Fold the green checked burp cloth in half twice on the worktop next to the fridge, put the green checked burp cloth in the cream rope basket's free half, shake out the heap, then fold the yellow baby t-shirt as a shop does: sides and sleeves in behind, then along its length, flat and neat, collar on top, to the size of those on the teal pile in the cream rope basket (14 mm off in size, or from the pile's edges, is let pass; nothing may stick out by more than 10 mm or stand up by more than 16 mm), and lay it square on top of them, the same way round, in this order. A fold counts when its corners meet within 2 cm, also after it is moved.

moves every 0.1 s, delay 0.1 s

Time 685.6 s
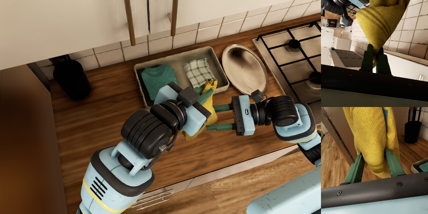C565 R534675318402521497497500600045e641719309 L529632320564541565429500570007e460658235

R500500500500500500495
hold
hold
hold
R500500500500500500492
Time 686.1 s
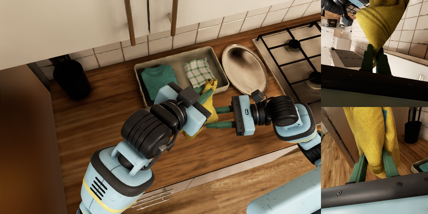C565 R534675318402521497497500600032e641719309 L529632320564541565429500570007e460658235

hold
R500500500500500500494
hold
hold
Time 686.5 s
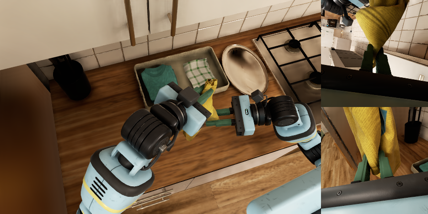C565 R534675318402521497497500600018e641719309 L529632320564541565429500570007e460658235

hold
R500500500500500500492
hold
R499500500500500500496
hold
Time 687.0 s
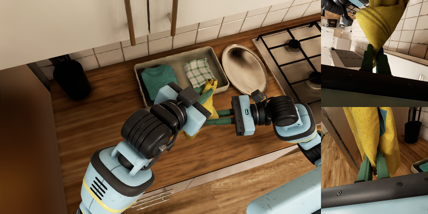C565 R534675318402521497497500600010e641719309 L529632320564541565429500570007e460658235

R500500500500500500497
hold
hold
hold
